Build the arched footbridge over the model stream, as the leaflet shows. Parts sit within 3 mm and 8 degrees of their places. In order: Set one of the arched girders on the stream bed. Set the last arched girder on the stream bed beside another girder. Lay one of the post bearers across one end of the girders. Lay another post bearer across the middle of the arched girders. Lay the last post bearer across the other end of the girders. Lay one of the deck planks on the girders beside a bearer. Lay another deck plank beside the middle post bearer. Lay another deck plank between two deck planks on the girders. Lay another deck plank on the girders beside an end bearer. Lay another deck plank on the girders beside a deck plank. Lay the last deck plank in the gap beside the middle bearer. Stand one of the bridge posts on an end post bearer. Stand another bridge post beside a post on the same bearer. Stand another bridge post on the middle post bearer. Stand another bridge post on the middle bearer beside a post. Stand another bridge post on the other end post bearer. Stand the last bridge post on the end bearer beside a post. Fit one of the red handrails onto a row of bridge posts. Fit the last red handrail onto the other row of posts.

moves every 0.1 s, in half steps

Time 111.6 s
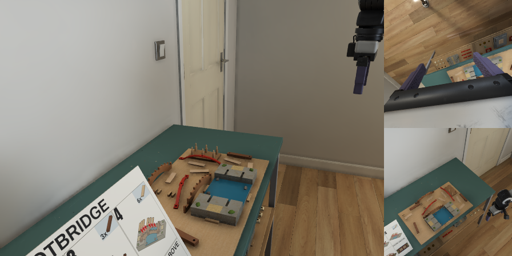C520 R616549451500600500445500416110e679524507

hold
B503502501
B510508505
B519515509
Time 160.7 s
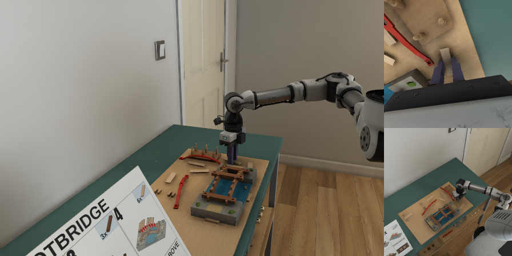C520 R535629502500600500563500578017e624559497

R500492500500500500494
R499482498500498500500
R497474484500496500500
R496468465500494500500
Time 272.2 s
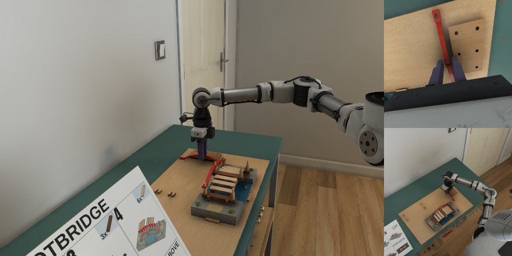C520 R506624504500600500538500592014e596562496

hold
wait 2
R500498500500500500496
R500490500
R501480497500498500500
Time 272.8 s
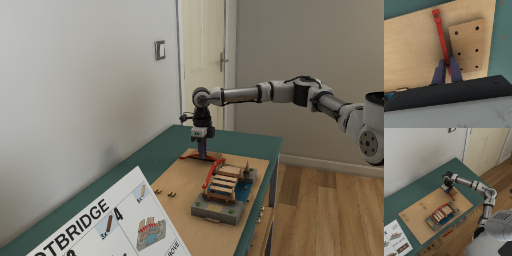C520 R506624504500600500538500592013e596562496

R505472487500490500500
R511466474500480500500
R518462462500472500500
R522462456500466500500
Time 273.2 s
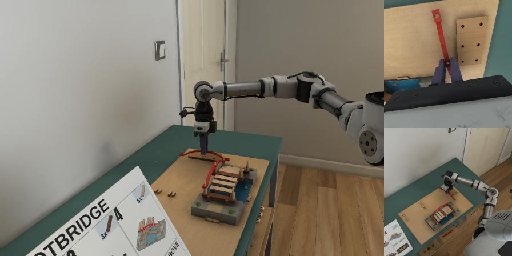C520 R509617499500600500526500597013e599558496

R523464451498464501500
R522464449498462501500
R524466449499462498500e518492501
R524468449499462498500
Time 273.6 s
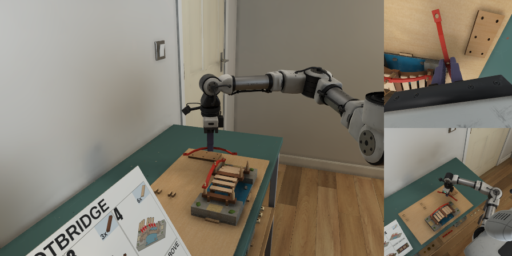C520 R514609488500600500498500600013e603554497

R522470449500462500500
R522472449500462500500
R523474447499462498500
R522474449499462498500
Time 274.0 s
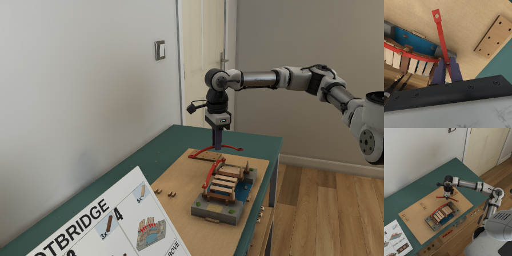C520 R518603477500600500470500595013e606552496

R522474449500462500500
R522476449498462501500
R524478449497462499500
R524482449499462498500
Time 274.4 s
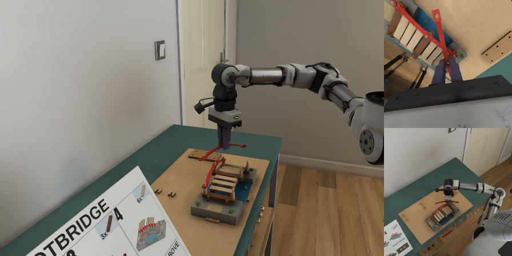C520 R523598466500600500444500583013e608551496

R522484449500462500500
R522486449500462500500
R522488449500462500500
R524494449499462498500
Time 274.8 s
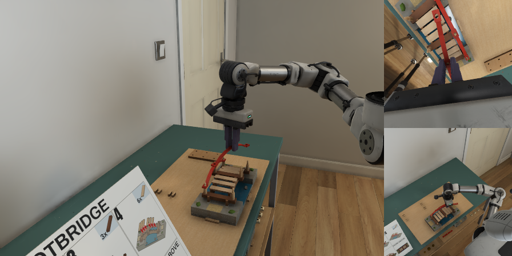C520 R528595455500600500423500564013e607550496

R523502451499464498500
R521512456498466501500
R516526465498474501500
R510536476499482498500
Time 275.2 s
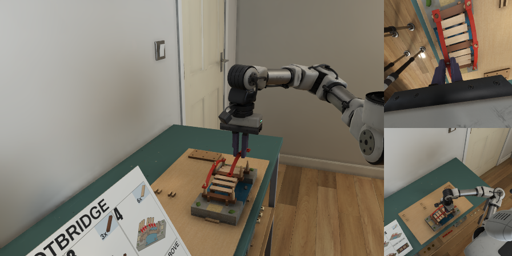C520 R532597446500600500410500543013e606553496

R505532487
R502522495500498500500
R500512500
hold
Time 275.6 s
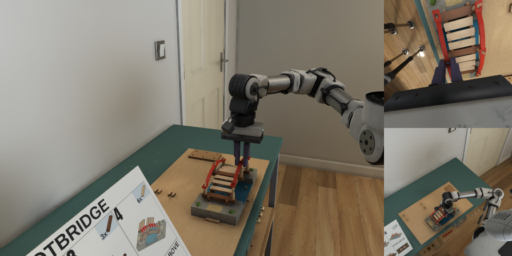C520 R533602444501600500408501540013e605555497

hold
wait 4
R500504500501500502500
R502508499
R502512499
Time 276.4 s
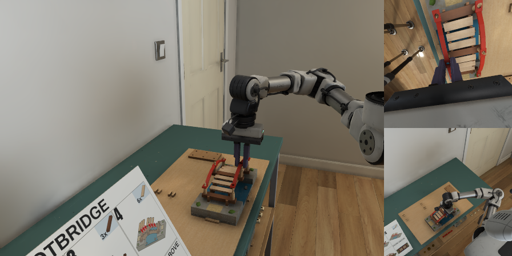C520 R533603444500600500408500540013e606555497

R500512500
R498514501
R500514500
R500512500
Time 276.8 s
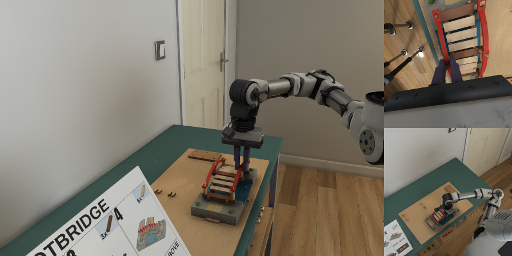C520 R533606444500600500408500540013e606557497

R500510500
hold
hold
hold
R500500500500500500510
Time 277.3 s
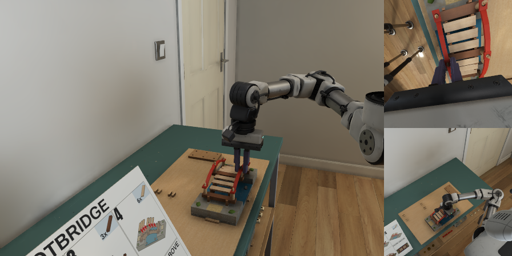C520 R533608444500600500408500540013e606557497

R500500500500500500509
hold
hold
hold
hold
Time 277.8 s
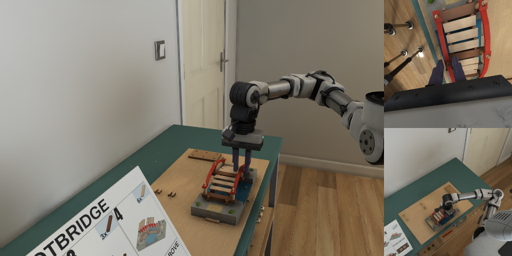C520 R533608444500600500408500540022e606557497

R500494500
R500486500
R500468500500500500540
R500446500500500500540
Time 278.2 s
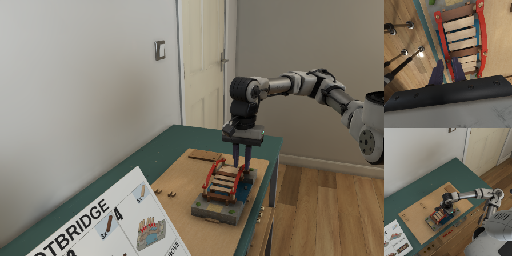C520 R533603444500600500408500540022e606556497

R494424492500500500540
R490408476500500500540
R484410463500500500540
R481424456500500500540
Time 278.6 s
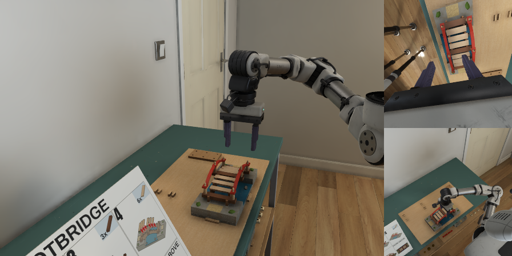C520 R531584438500600500408500540070e601546494

R483446460500500500540
R487466471500500500533
R493482483
R497494493
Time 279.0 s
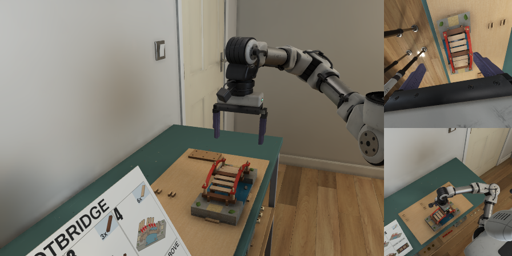C520 R528577433500600500408500540110e595540491

hold
hold
hold
hold
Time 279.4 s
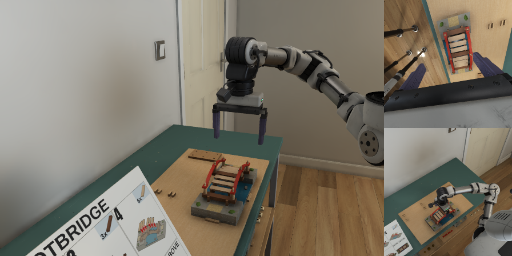C520 R528578433500600500408500540110e595540491

hold
hold
hold
hold
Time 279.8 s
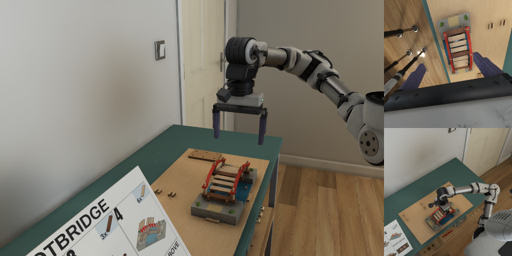C520 R528578433500600500408500540110e595540491

done
